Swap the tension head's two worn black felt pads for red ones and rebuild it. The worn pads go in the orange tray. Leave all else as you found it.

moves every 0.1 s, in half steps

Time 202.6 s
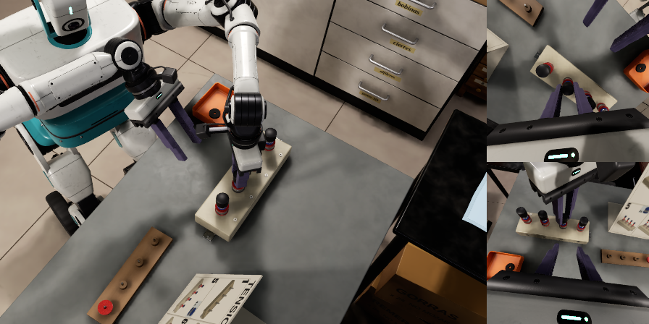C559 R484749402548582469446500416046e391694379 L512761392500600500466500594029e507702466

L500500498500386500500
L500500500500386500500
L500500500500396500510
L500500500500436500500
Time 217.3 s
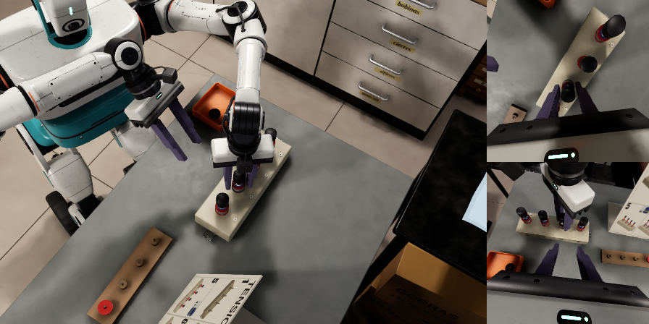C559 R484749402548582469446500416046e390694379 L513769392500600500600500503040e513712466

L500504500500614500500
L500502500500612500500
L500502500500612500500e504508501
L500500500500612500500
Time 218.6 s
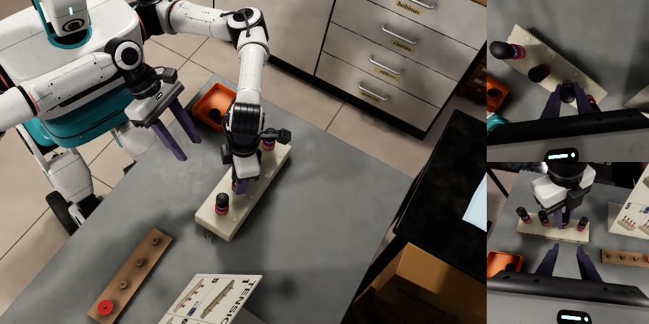C559 R484749402548582469446500416046e391694379 L513770392500600500521500402030e515716466

hold
hold
L500494500
L500488500500492500500
L500488500500454500500
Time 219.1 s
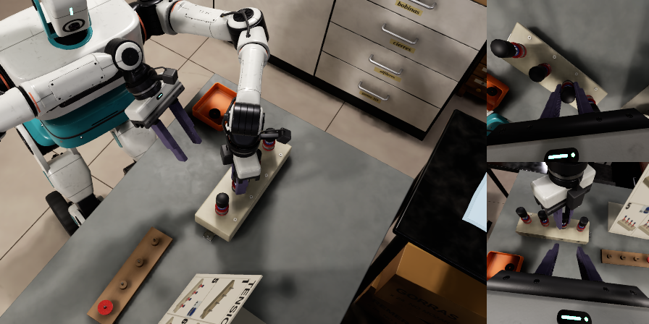C559 R484749402548582469446500416046e391695379 L513770392500600500528500404030e515716466

L500488498500414500500
L500488498500396500500
L500488498500394500500e489478502
L500488500500394500500
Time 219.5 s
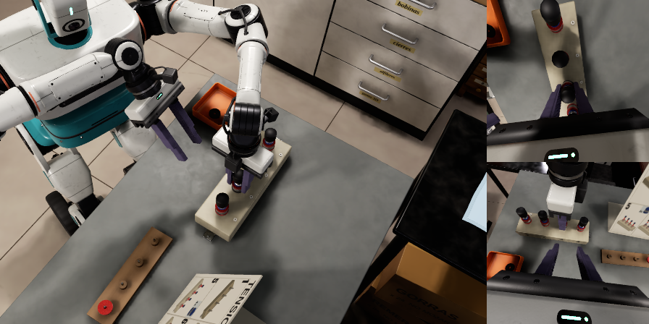C559 R484749402548582469446500416046e391694379 L513770392500600500588500452030e514714466

L500488500500392500500
L500488500500392500500
L500488498500394500500
L500488498500394500500
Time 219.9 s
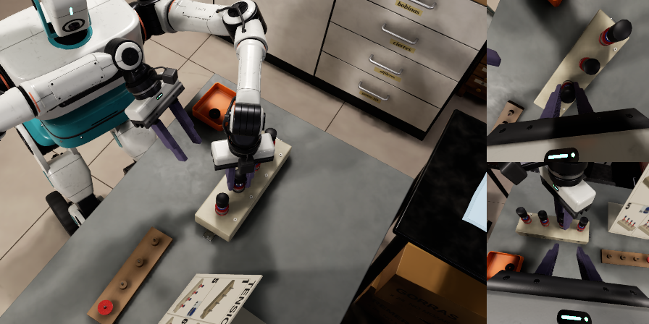C559 R484749402548582469446500416046e391694379 L513770392500600500598500522030e513711466

L500488498498394498500
L500488500500394498500
L500488500500394500500e485478501
L498488498498394500500
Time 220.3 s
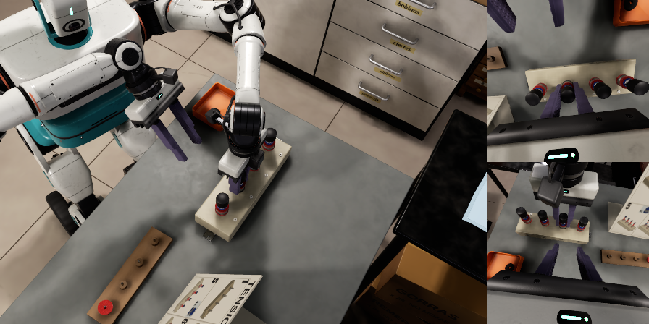C559 R484749402548582469446500416046e391695379 L513769392500600500541500591030e512708467

L500488498500394500500
L498488498500394500500
L500488498500394498500
L500488498500394500500
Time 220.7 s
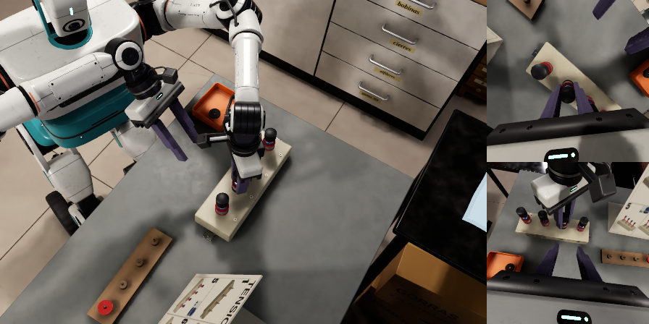C559 R484749402548582469446500416046e391695379 L513768392500600500462500592030e509705467

L498492500500402500500
L500502500500440500500
L498504500500480500500
hold
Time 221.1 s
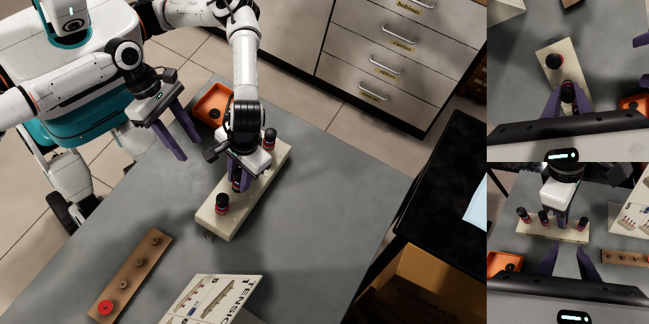C559 R484749402548582469446500416046e391695379 L513768392500600500430500572030e508703467

L500502500500500500500
L500498500
L500488500
L500476500
L500460500
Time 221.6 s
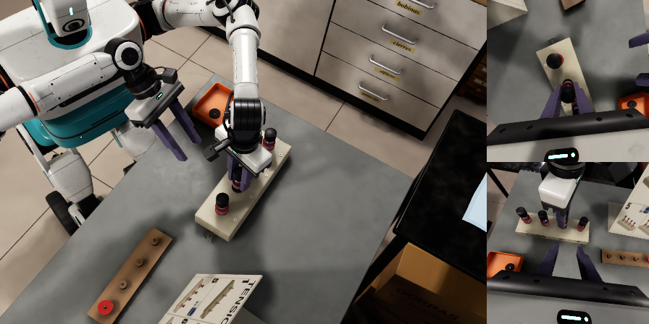C559 R484749402548582469446500416046e391695379 L513765392500600500430500572030e507702467

R502500500 L500448500
R511502496 L505444505
R522504490 L518450514
R544508482 L546470536e509486526
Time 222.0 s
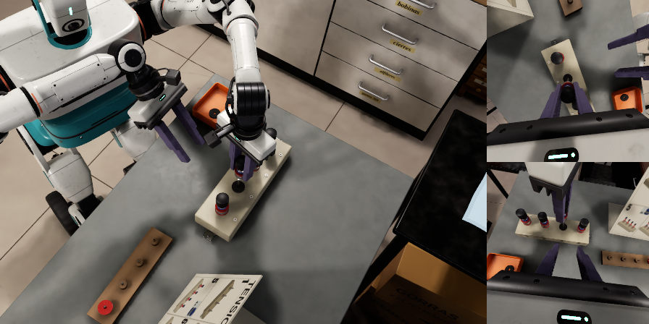C559 R487749401548582469446500416046e392695379 L514754393500600500431500572030e505700467

R564510476 L570490557
R575514472 L583500566
R579514471 L583500566
R577512471 L572500559
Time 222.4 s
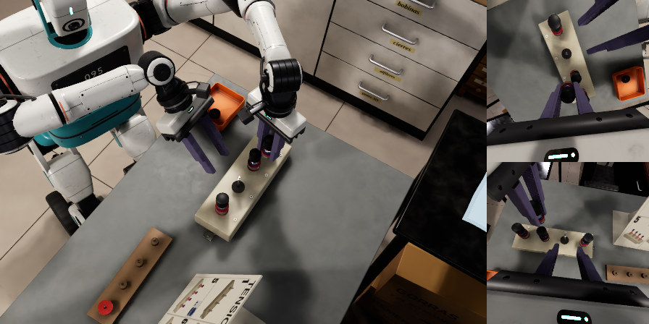C559 R503752395548582469446500416046e403700382 L531752407500600499431500572030e512699478

R569510473 L562500549
R549508479 L544500535
R531504488 L526498522
R516500493 L511498508
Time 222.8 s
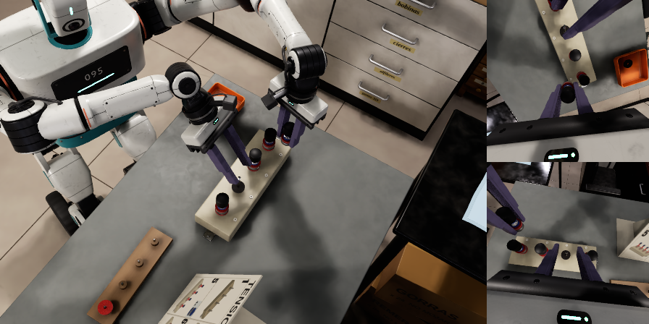C559 R514754391548582469446500416046e411705386 L541753415500600500431500572030e516701484

hold
L500500500
hold
hold
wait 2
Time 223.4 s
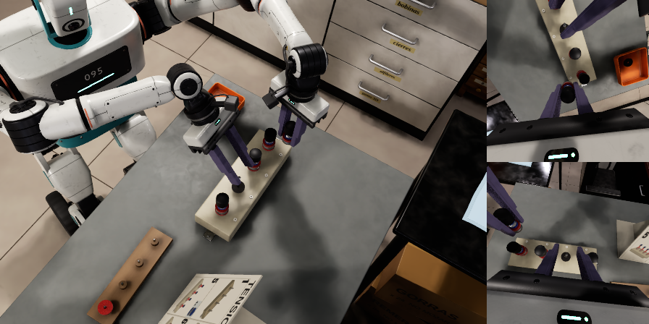C559 R515754390548582469446500416046e411705386 L542753415500600500431500572030e516701484

R500510502
R498522502
R498540500
R500554500
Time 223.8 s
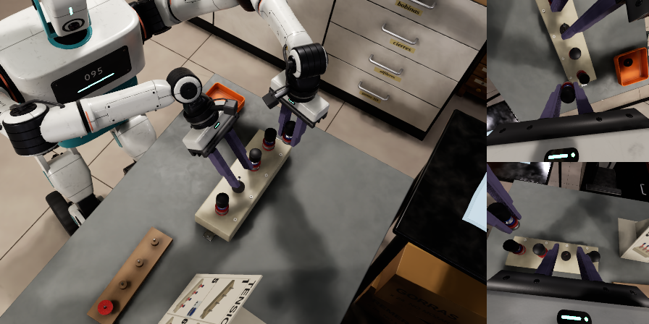C559 R514759391548582469446500416046e411707385 L542752415500600500430500572030e516701484

R500560500
R500556502
R498540500
R500524500500502500460
